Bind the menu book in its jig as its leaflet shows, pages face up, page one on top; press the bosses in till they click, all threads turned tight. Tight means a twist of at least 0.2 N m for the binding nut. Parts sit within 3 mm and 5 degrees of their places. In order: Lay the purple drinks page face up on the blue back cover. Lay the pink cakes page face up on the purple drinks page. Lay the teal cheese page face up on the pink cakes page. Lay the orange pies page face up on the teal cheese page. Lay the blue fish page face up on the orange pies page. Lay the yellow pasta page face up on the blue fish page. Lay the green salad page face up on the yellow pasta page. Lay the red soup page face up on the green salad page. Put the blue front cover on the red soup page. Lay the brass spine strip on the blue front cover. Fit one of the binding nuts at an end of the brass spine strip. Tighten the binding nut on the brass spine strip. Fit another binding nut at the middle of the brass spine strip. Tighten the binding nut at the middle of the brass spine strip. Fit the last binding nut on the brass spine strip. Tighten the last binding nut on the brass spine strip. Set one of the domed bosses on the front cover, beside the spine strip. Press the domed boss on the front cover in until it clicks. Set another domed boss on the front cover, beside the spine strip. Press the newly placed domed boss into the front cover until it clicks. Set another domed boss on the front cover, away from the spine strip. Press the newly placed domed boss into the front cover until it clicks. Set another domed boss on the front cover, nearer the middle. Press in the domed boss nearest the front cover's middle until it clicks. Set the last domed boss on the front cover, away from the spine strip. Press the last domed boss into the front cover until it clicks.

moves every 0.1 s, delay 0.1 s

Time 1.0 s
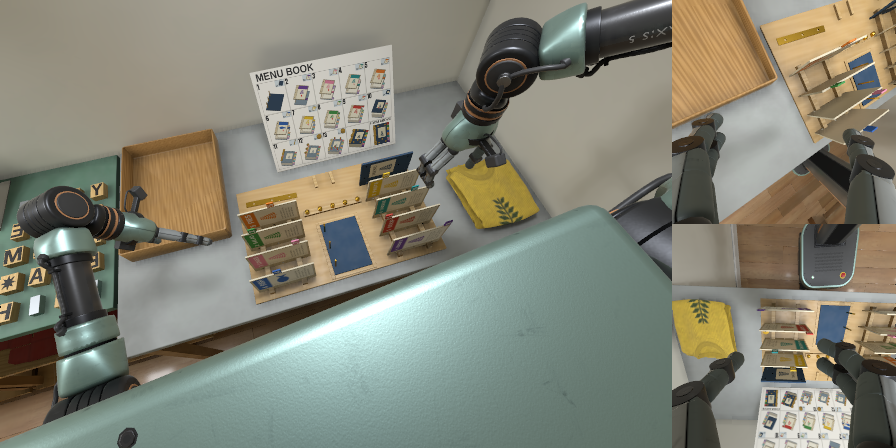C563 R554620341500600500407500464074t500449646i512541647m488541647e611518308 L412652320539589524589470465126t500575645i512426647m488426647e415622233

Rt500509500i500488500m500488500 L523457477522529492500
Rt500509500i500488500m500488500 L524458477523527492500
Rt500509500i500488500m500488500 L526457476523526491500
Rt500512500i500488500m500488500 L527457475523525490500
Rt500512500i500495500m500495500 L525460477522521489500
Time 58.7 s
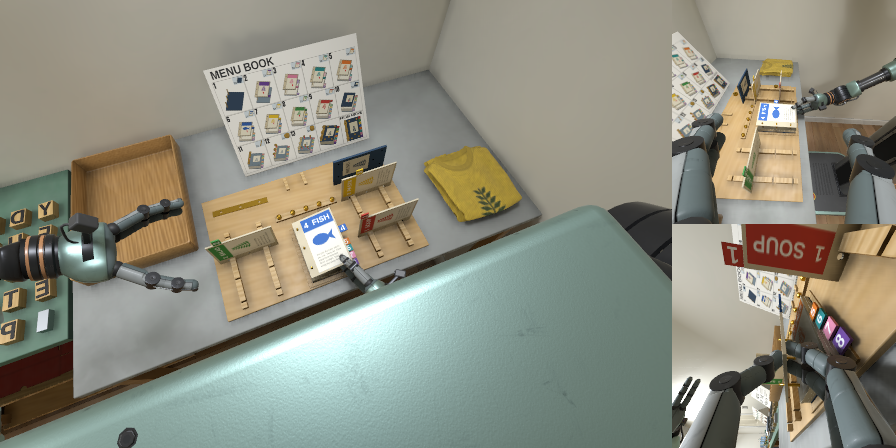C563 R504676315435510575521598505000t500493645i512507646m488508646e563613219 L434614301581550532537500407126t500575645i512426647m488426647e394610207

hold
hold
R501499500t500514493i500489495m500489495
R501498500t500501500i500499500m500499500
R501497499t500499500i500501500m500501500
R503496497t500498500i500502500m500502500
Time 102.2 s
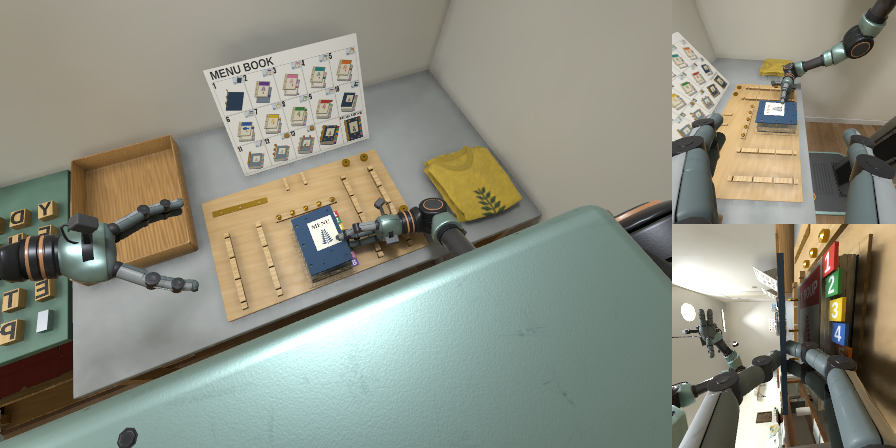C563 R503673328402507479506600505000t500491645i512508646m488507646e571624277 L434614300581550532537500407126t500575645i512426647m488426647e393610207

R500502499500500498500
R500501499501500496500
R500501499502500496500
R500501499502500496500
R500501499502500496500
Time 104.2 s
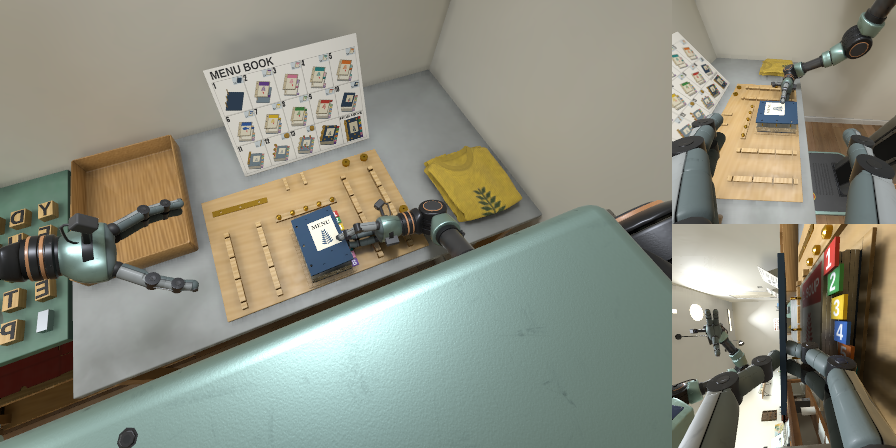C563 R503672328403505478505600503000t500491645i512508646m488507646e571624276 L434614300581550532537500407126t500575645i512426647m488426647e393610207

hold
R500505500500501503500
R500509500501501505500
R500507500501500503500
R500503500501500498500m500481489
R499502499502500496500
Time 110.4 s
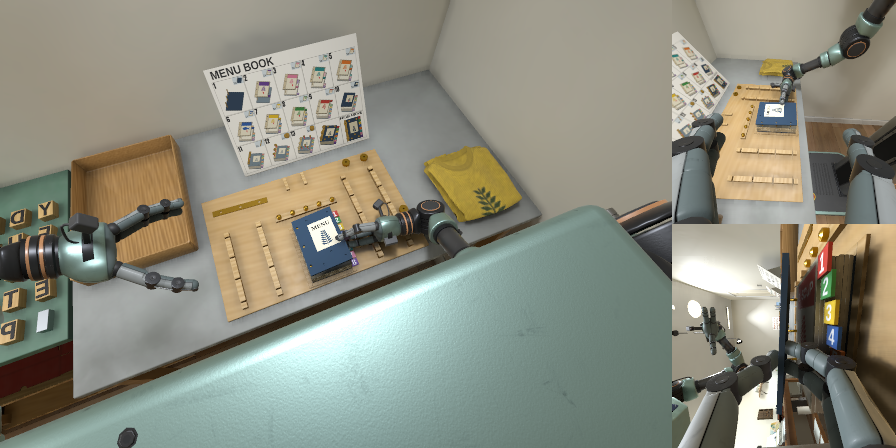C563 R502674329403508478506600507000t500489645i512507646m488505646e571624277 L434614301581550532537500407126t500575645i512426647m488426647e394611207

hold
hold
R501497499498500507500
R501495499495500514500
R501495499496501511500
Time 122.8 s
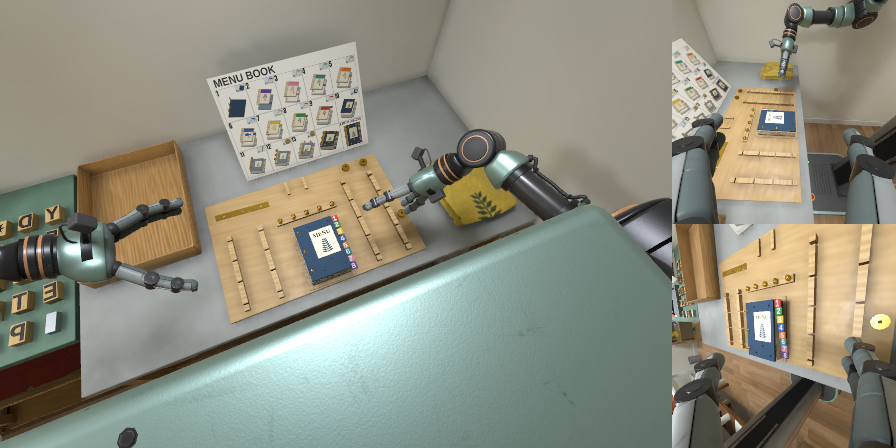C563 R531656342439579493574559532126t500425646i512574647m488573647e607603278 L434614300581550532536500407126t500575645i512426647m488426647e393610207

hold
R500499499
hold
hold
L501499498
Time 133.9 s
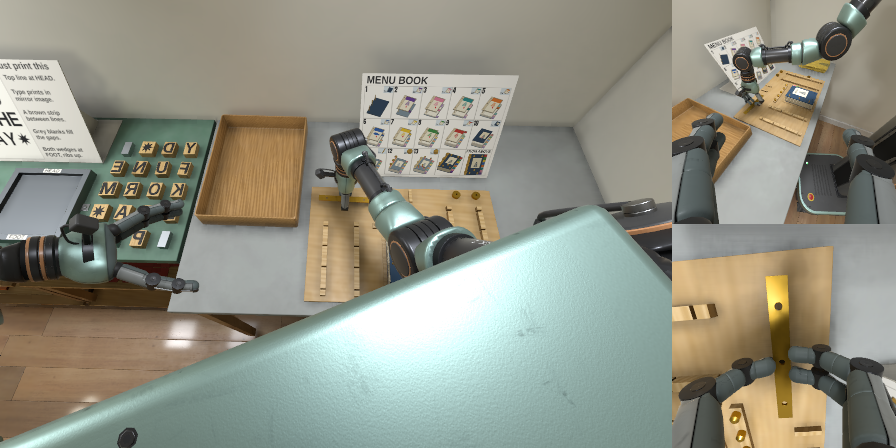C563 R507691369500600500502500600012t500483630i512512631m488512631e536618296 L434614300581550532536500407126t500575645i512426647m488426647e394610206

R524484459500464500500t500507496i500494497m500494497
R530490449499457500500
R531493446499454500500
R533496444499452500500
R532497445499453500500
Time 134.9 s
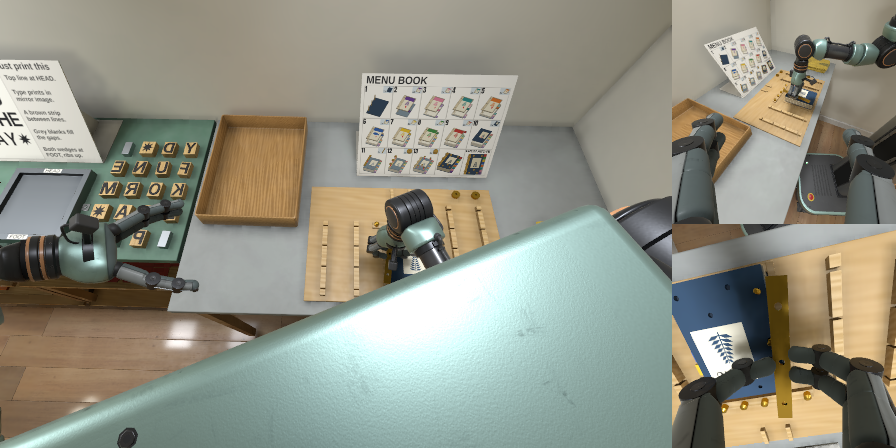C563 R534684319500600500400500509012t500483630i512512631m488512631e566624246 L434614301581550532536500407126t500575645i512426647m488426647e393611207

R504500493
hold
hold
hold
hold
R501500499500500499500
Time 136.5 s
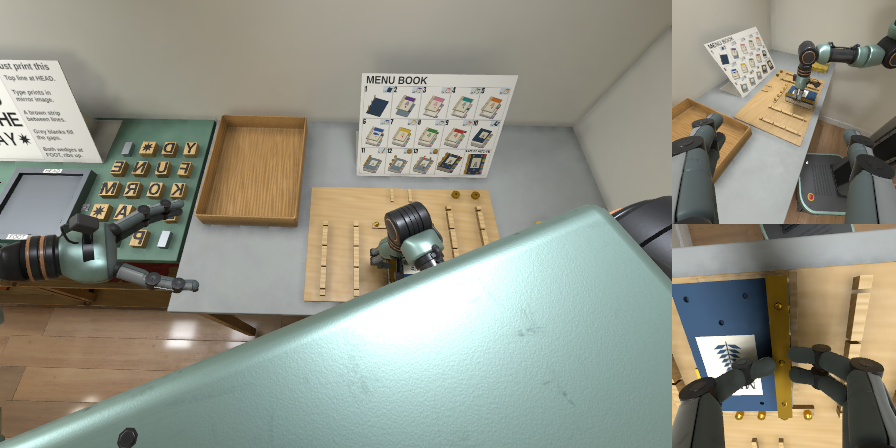C563 R535689317504600500400504503012t500483630i512512631m488512631e563624244 L434614301581550532537500407126t500575645i512426647m488426647e394611207

hold
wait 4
R501500499
hold
hold
R501501500t500505497i500496498m500496498
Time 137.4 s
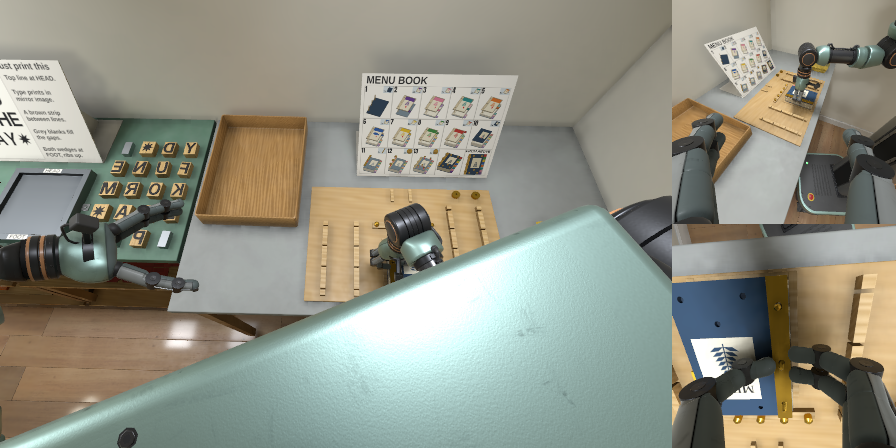C563 R536690317504600500400504504012t500483630i512512631m488512631e563624244 L434614301581550532537500407126t500575645i512426647m488426647e394611207

Rt500501500i500499500m500499500
R501500499t500499500i500501500m500501500
Rt500497500i500503500m500503500
Rt500496500i500504500m500504500
Rt500494500i500507500m500507500
Rt500487500i500514500m500514500
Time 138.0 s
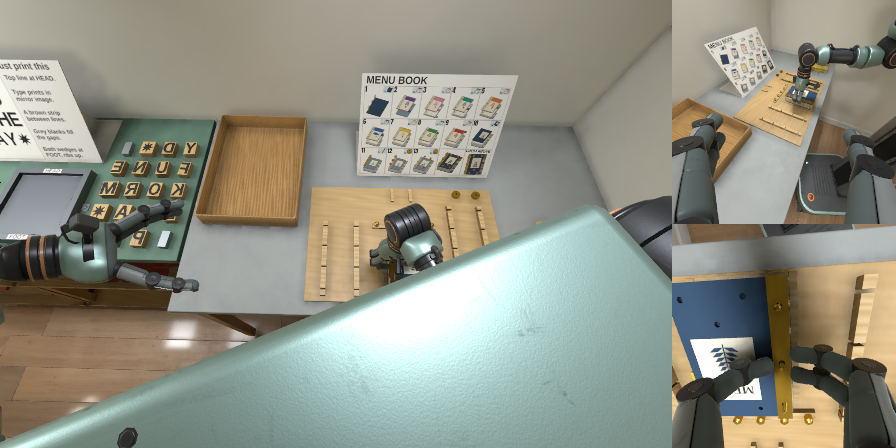C563 R536690317504600500400504503018t500480630i512515631m488515631e563624244 L434614301581550532537500407126t500575645i512426647m488426647e394611207

Rt500486501
Rt500492501
Rt500498501
hold
Rt500501500
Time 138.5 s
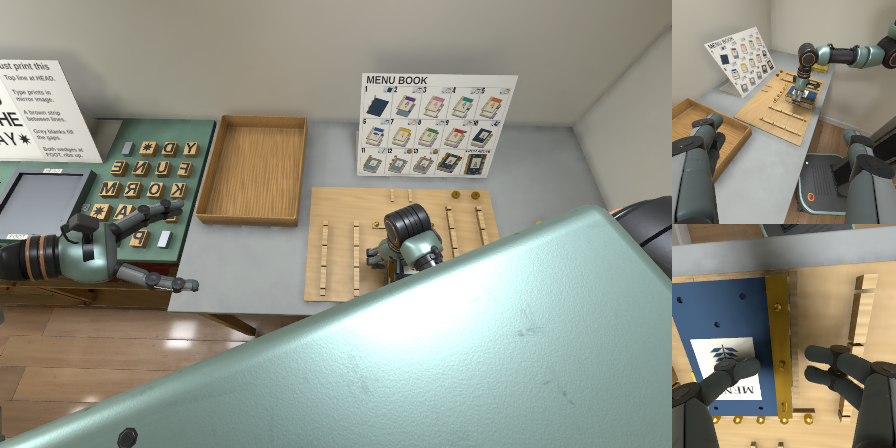C563 R536690317504600500400504504043t500468631i512528631m488528631e563624244 L434614301581550532537500407126t500575645i512426647m488426647e394611207

Rt500502499
hold
Rt500502499
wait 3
R501495500
R504482500500502500500
R510474500501508500500
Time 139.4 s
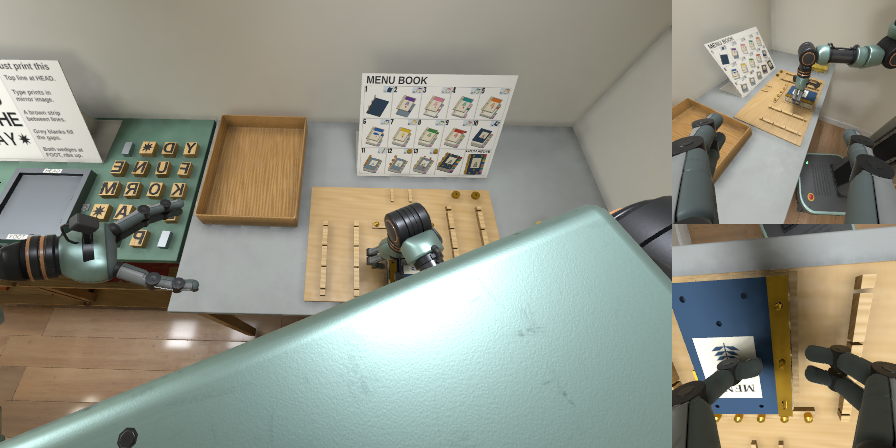C563 R536687317504600500400504505040t500471629i512528631m488528631e564624244 L434614301581550532537500407126t500575645i512426647m488426647e394611207

R524479500501519501500
R536488501500529502500
R541492502500533502500
R542493502501534502500
R540493502501533502500
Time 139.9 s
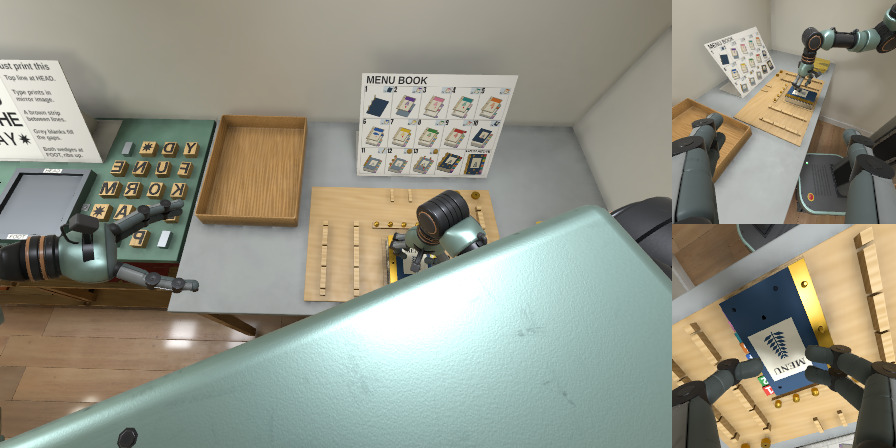C563 R553680318502600500414502551041t500471629i512528631m488528631e594614251 L434614301581550532537500407126t500575645i512426647m488426647e393611207

R537493501500531502500
R528494501500525501500
R519496501500517501500
R509498500501509501500
R503499499
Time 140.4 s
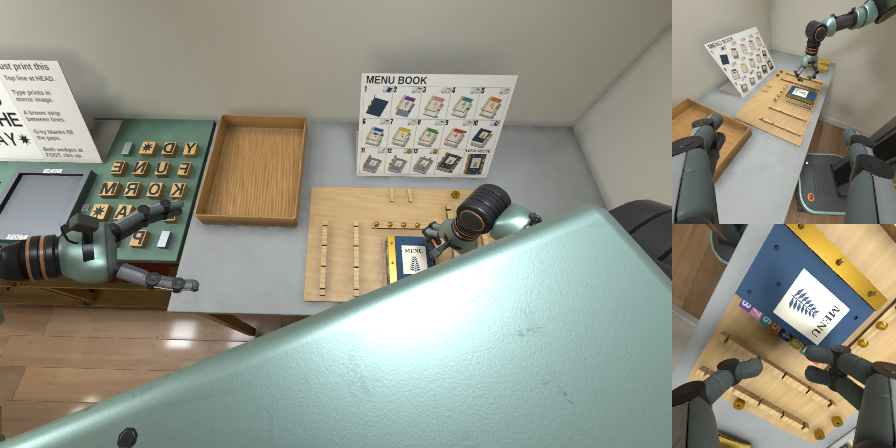C563 R566677319500600500440500580041t500471629i512528631m488528631e615596260 L434614301581550532537500407126t500575645i512426647m488426647e393611207

R500499499500500500500
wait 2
Rt500500501i500501501m500501501
Rt500493507i500507507m500507507
Rt500478516i500523515m500523515
Rt500466515i500534515m500534515
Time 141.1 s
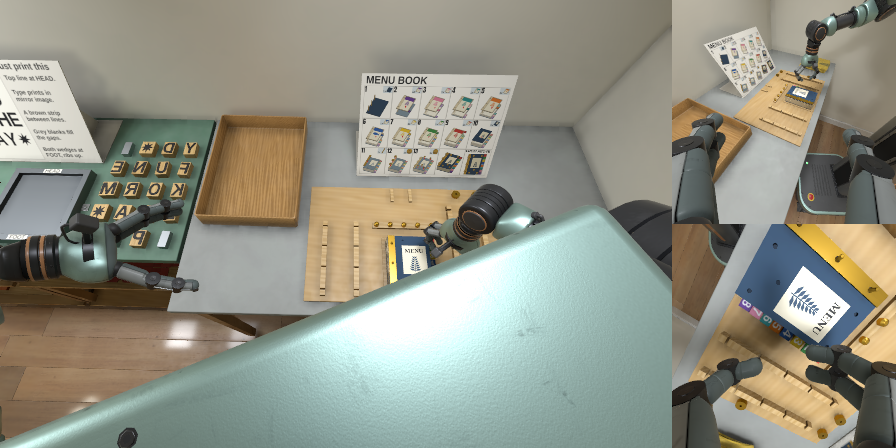C563 R566677319500600500440500580050t500466634i512533636m488533636e615596260 L434614301581550532537500407126t500575645i512426647m488426647e393611207

Rt500466508i500535508m500535508
Ri500522501m500522501
Rt500488499i500510499m500510499
Rt500495499
hold
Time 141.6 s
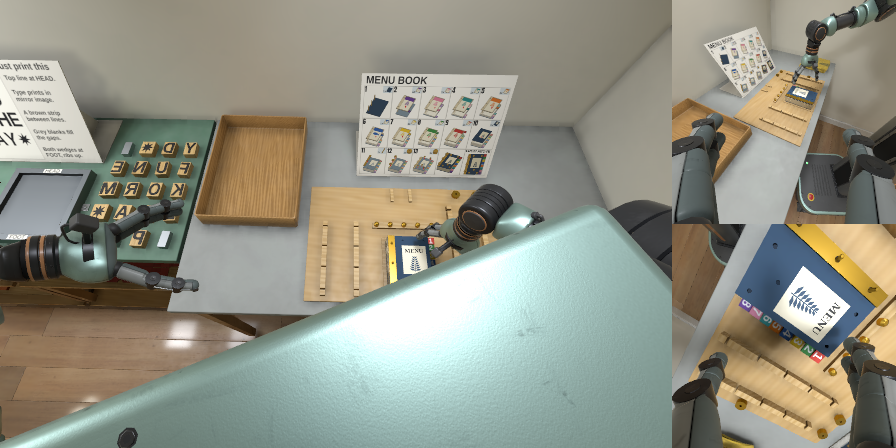C563 R566677319500600500440500580126t500425646i512574647m488574647e615596260 L434614301581550532537500407126t500575645i512426647m488426647e393611207

R503499499500501500500t500506500i500494500m500494500
R509499499500505500500t500512500i500488500m500488500
R515500500500508499500t500511499i500489499m500489499
R517502500500509500500t500509499i500490499m500490499
R518503500500510500500t500506500i500489500m500489500
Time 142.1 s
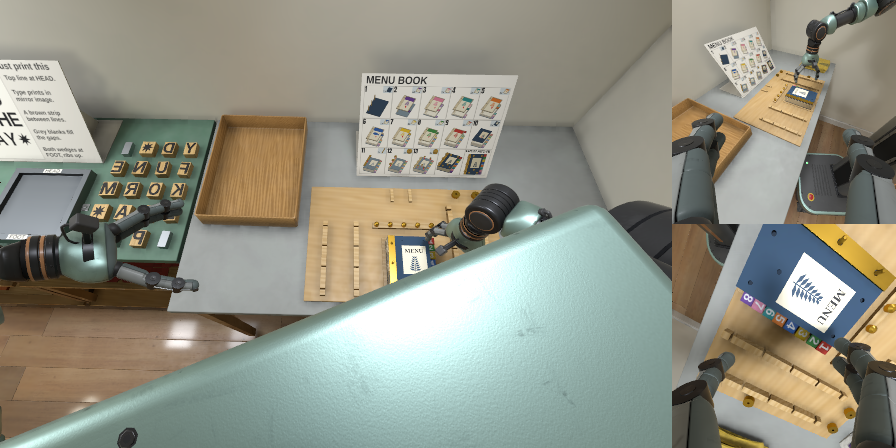C563 R571678319500600500449500586105t500438646i512560646m488560647e620589264 L434614301581550532537500407126t500575645i512426647m488426647e393611207

R518503500500510500500t500506500i500488500m500488500
R518503500500510500500t500506500i500488500m500488500
R517503500500509500500t500507500i500488500m500488500
R517503500501509500500t500507500i500488500m500488500
R517503500501510500500t500508500i500488500m500488500
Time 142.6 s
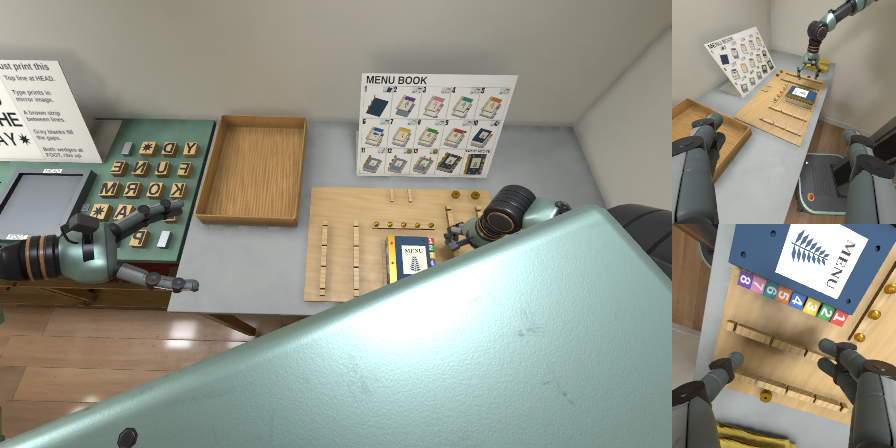C563 R581680320501600500465500594077t500448646i512542647m488542647e625577271 L434614301581550532537500407126t500575645i512426647m488426647e393611207

R517503500500510500500t500509500i500488500m500488500
R518503500500510500500t500509500i500495500m500495500
R517503500500509500500t500509500i500495500m500495500
R517503500500509500500t500511500i500496500m500496500
R517503500500510500500t500504500i500499500m500499500
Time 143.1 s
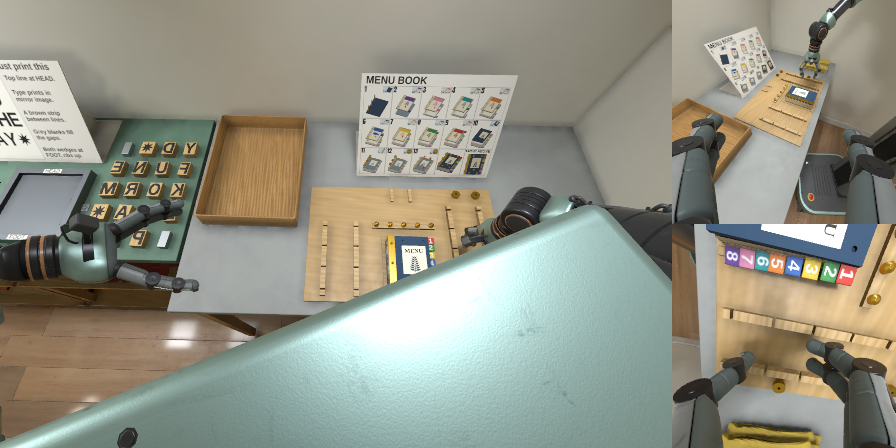C563 R590682320500600500482500598051t500462646i512531647m488531647e627568277 L434614301581550532537500407126t500575645i512426647m488426647e393611207

R518503499500510500500t500503499i500495499m500495499
R517503500500510500500t500505500i500499500m500499500
R517503500500510500500t500504500i500498500m500498500
R517503500500509500500t500501500i500501500m500501500
R517503500501509500500t500502500
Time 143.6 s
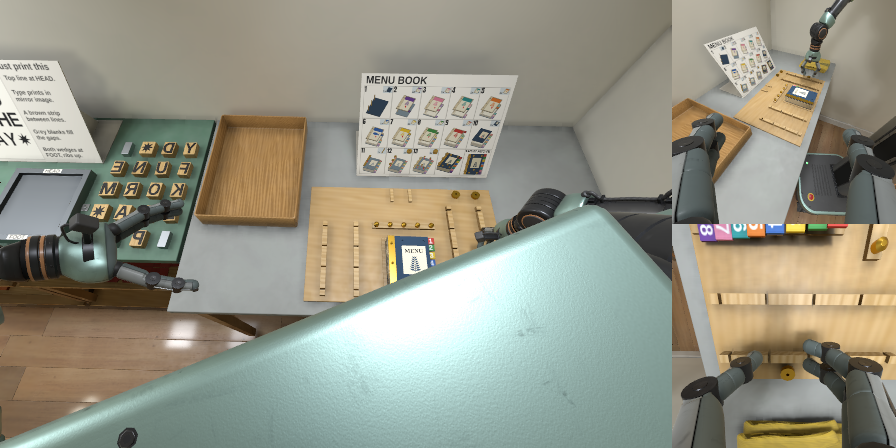C563 R599684320500600500501500600043t500468646i512528646m488528646e628562283 L434614301581550532537500407126t500575645i512426647m488426647e393611207

R517503500501510500500
R517503499500510500500
R517503500500509500500
R517503500500509500500
R516504499500509500500
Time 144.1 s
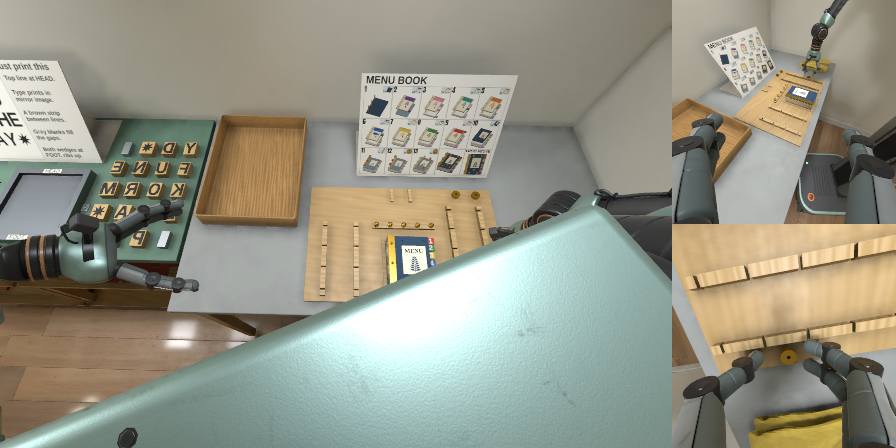C563 R608686321500600500518500598042t500470646i512529646m488529646e628560285 L434614301581550532537500407126t500575645i512426647m488426647e393611207

R513508499500508500500
R509509500500505500500
R504506499
hold
hold
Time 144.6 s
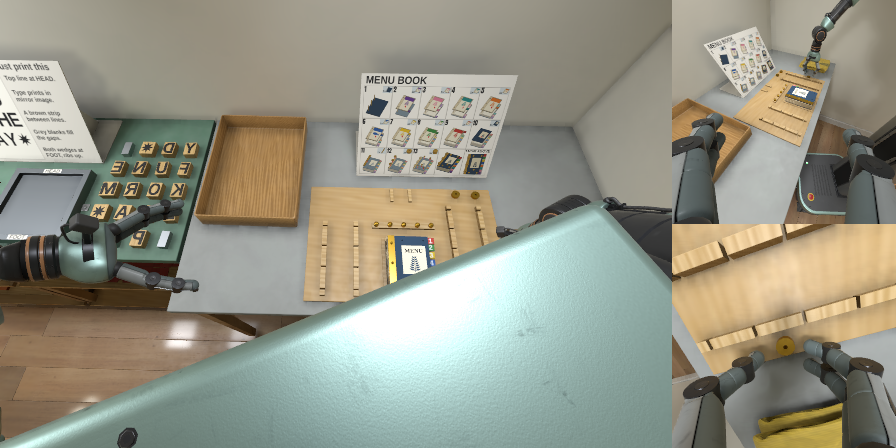C563 R613690321500600500526500596042t500470646i512529646m488529646e628567277 L434614301581550532537500407126t500575645i512426647m488426647e393611207

hold
hold
hold
R499498498
hold
R499498499
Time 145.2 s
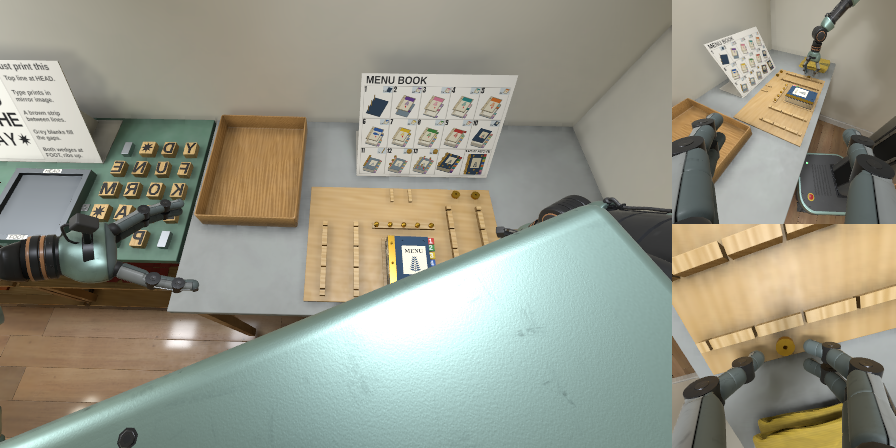C563 R612690321500600500526500597042t500470646i512529646m488529646e628567277 L434614301581550532537500407126t500575645i512426647m488426647e393611207

hold
hold
R501508499t500505500i500496500m500496500
R501516499501501500500
R499516498501501500500t500506500i500496500m500495500
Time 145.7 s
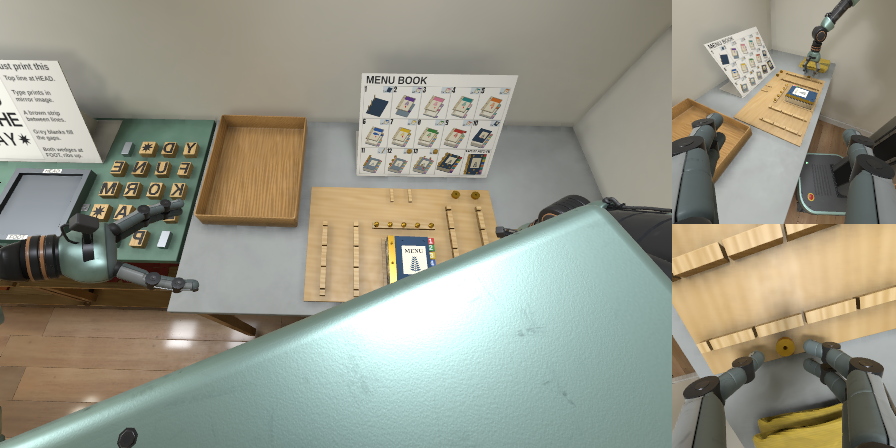C563 R612692321500600500526500596038t500472646i512527646m488527646e627574271 L434614300581550532537500407126t500575645i512426647m488426647e393611207

R499509499t500506500i500496500m500496500
R499504499t500505500i500496500m500496500
Rt500506500i500496500m500496500
Rt500505500i500496500m500496500
Rt500505500i500496500m500496500
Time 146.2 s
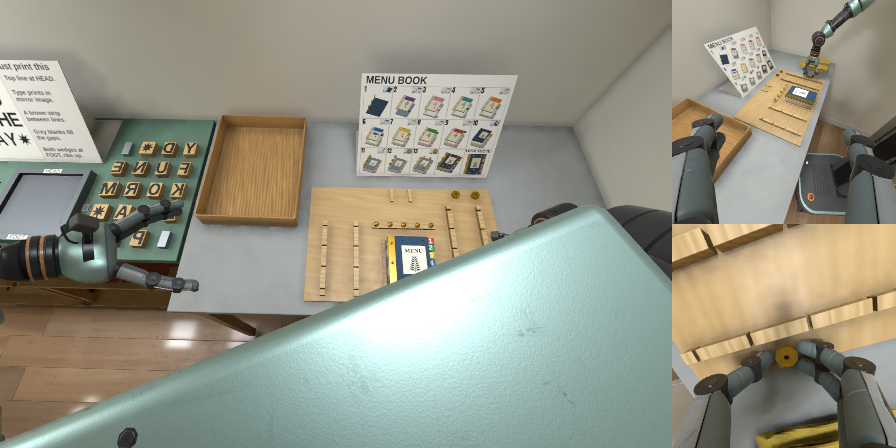C563 R612696321500600500527500596024t500481646i512522646m488521646e625579269 L434614301581550532537500407126t500575645i512426647m488426647e393611207

Rt500505500i500496500m500496500
Rt500506499i500496500m500496500
Rt500500499i500501500m500496500
Rt500505498i500497499m500497499
Rt500512495i500492497m500492497
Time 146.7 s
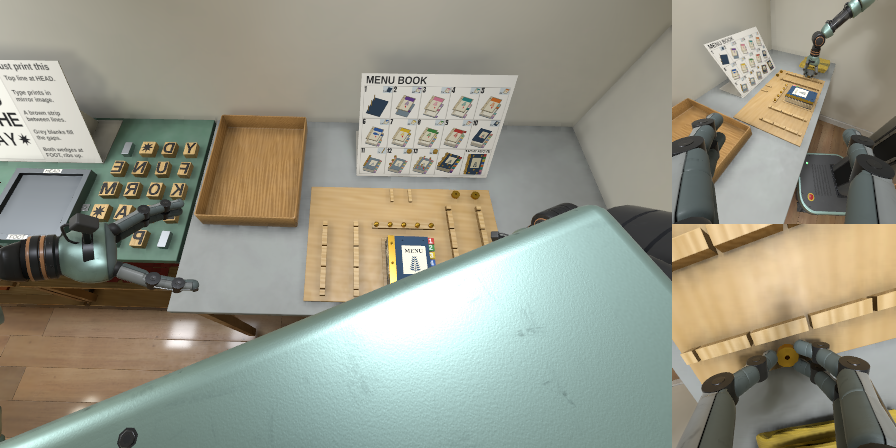C563 R612696321500600501527499596017t500484646i512519647m488517647e625578269 L434614301581550532537500407126t500575645i512426647m488426647e393611207

Rt500518492i500487495m500488495
Rt500513495i500490497m500490497
R500499499i500490497m500490496
hold
Rt500513494i500489496m500489496
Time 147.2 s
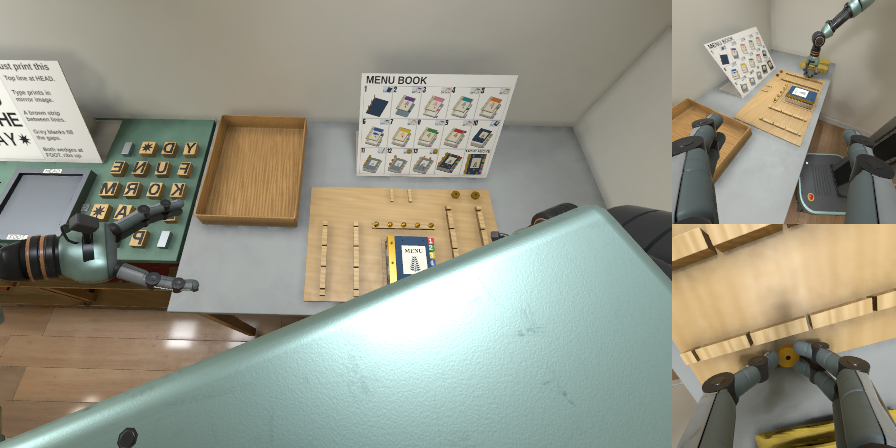C563 R612696321500600500527499596014t500487645i512518646m488517646e625579269 L434614301581550532537500407126t500575645i512426647m488426647e393611207

R499497499500499500500t500514494
R496486499500494500500
R492474498500487500500t500515494m500489496
R481473495499473500500t500515493i500488496
R467479492499457500500m500488495
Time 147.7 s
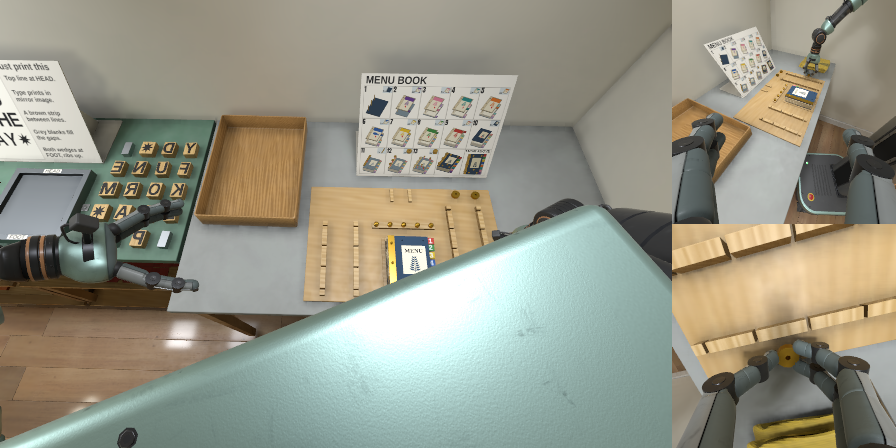C563 R610689321501600501512499599013t500487645i512518646m488517646e628564280 L434614301581550532537500407126t500575645i512426647m488426647e393611207

R461485491499449500500t500516493i500487496m500487495
R459485489500444501500t500517492i500486495m500486495
R461487489500446501500
R461489490500446500500
R461490491500447500500
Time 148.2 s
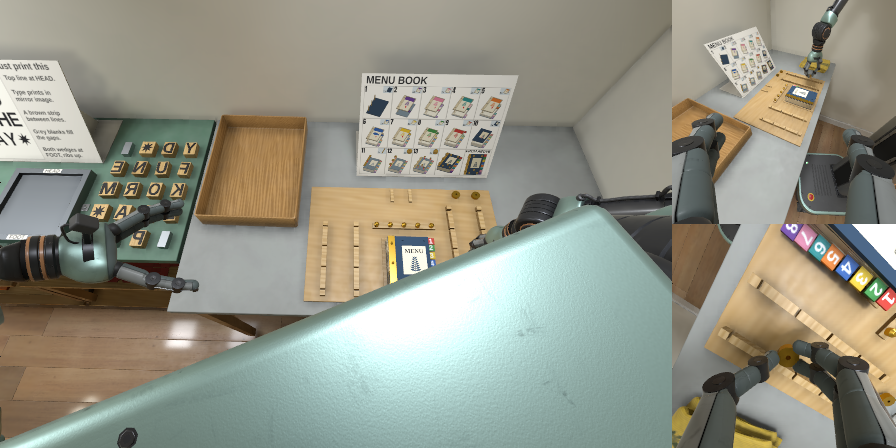C563 R589682316500600500426500567013t500487645i512517646m488517646e628565279 L434614300581550532537500407126t500575645i512426647m488426647e393610207

R462491490500448500500
R463494491500450500500
R463496492500451500500
R463497492500451500500
R465497491500453500500
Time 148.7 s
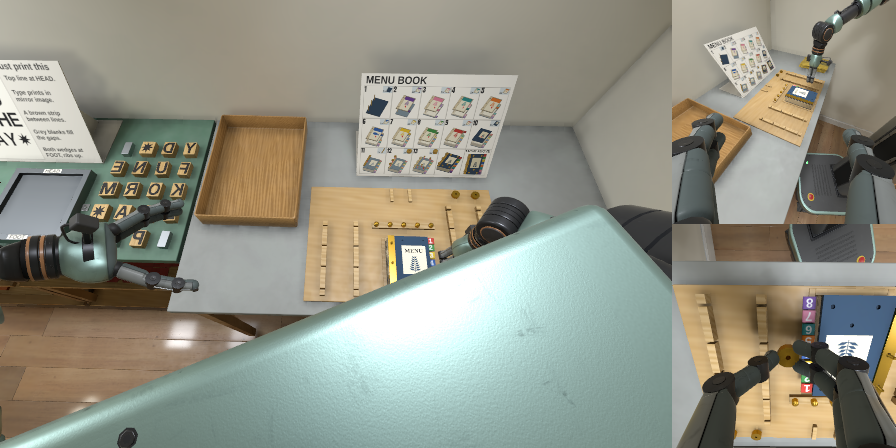C563 R569678312500600500402500479013t500487645i512517646m488517646e618592257 L434614301581550532537500407126t500575645i512426647m488426647e393611207

R466498491500454500500
R466499492500454500500
R466500492500455500500
R466500492500455500500
R466499492500456500500
